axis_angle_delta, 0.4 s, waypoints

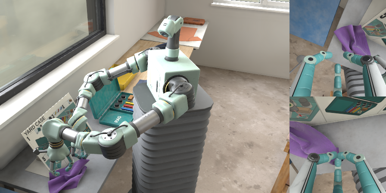R 496 20 74, 0 0 -100, -95 -33 0, 0, tips 0 -10 143, 5 3 141, -5 4 141. L 590 183 171, 0 0 -100, 38 -93 0, 34, tips 0 25 147, 21 -12 147, -21 -12 147. Base. Camera 470 1083 1079, -24 -82 -52, -97 26 4

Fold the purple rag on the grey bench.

right position: -4.2 1.2 2.4; rotation: 0.00 0.02 -1.00 20.0; gripper: 1.7; thumb: 0.0 2.0 -1.2; index: -2.2 -1.3 -1.9; middle: 2.2 -1.4 -1.9
left position: 0.0 0.0 0.0; gripper: 3.4; thumb: 0.0 0.0 0.0; index: 0.1 0.0 0.0; middle: 0.0 0.0 0.0
base: 0.0 0.0 0.0
